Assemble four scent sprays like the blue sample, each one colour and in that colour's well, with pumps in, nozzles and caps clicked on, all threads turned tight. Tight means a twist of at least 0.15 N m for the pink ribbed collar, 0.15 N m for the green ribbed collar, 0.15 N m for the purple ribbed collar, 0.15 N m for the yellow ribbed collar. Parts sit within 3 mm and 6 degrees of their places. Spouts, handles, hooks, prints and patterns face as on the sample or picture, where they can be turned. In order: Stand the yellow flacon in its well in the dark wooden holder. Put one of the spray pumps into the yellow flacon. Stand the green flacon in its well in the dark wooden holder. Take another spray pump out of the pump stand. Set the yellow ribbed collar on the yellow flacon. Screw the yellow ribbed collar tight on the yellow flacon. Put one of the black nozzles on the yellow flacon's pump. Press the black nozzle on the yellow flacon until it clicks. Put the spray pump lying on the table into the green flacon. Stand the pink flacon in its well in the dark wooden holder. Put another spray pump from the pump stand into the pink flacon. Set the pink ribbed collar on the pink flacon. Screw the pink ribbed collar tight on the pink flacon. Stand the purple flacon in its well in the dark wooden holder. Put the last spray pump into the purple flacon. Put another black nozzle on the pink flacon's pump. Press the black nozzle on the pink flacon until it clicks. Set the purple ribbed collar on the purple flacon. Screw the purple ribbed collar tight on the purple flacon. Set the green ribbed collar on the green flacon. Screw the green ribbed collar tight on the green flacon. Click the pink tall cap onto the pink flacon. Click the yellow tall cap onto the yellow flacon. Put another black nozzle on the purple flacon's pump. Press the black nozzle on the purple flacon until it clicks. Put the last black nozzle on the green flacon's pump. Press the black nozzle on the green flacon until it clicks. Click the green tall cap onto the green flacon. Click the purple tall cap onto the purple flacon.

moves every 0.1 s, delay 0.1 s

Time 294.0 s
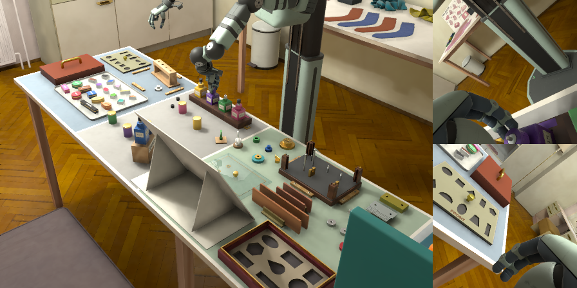C533 R424704837491600498406491466024t512521605i520557606m505558606r492534555e490601856 L495711675500600501461501408019t513478605i520445605m505446605r492464547e531621674

L501497499t500501500i500499500m500499500
L501495499500499500500t500502500i500498500m500497500
L501496500500488500500t500506500i500494500m500493500r500501502
L502498500500474500500t499507500i500493500m500493500r500502505
L502499499500462500500t499505500r500502506
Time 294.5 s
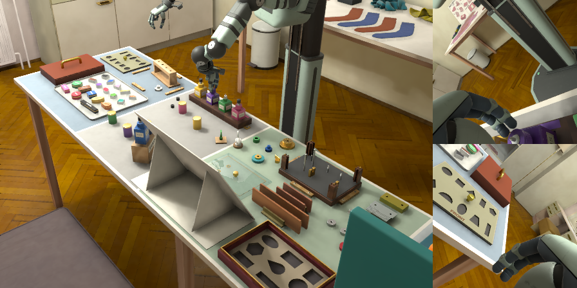C533 R423704837491600498406491466024t512521605i520557606m505558606r492534555e490601856 L495709675500600501474501404028t513481605i520441605m506440605r492464548e532619673

L502500499500455500500r500502505
L501500500500452500500r500501504
L501499500500451500500r500500503
L501499500500451501500e521478492
L501499500500451501500
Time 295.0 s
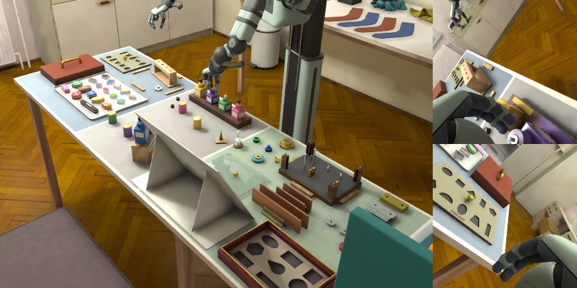C533 R424704837491600498406491466024t512521605i520557606m505558606r492534555e490601856 L495709675501600501557501418035t512485605i520437605m506437605r492466555e541607669

L501500500500451500500
L501500499499451500500
L501499499499451500500
L501499500499451500500
L500499500500454501500
